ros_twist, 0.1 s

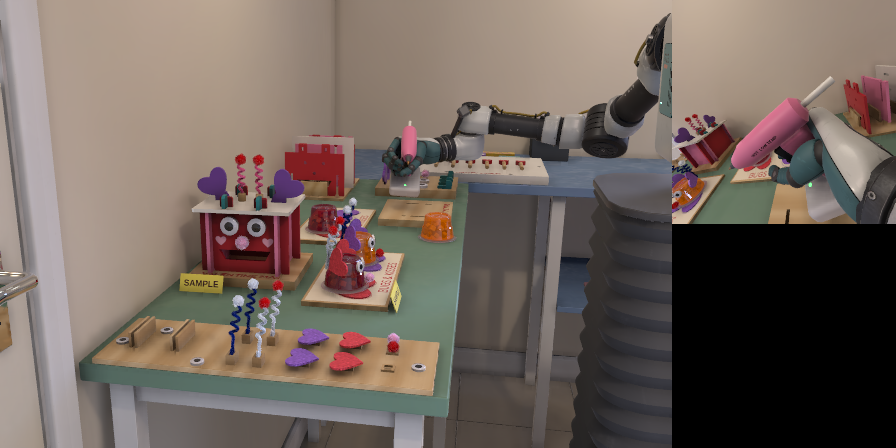R 550 -400 126, 36 84 -40, 92 -26 29, 6, tips 15 15 124, 19 34 104, 5 37 103, -7 23 73, -18 35 97. Base. Camera 354 1205 434, 19 -94 -27, -98 -20 0

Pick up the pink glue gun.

twist: {linear: {x: 0.100, y: -0.029, z: -0.037}, angular: {x: -0.63, y: -0.26, z: -0.15}}
gripper: {position: 0.005}
thumb: {thumb_x: 0.000, thumb_y: 0.000, thumb_z: 0.000}
index: {index_x: 0.000, index_y: 0.000, index_z: 0.000}
middle: {middle_x: 0.000, middle_y: 0.000, middle_z: 0.000}
ring: {ring_x: 0.000, ring_y: 0.000, ring_z: 0.000}
little: {little_x: 0.000, little_y: 0.000, little_z: 0.000}
cmd_vel: {linear: {x: 0.000, y: 0.000}, angular: {z: 0.00}}
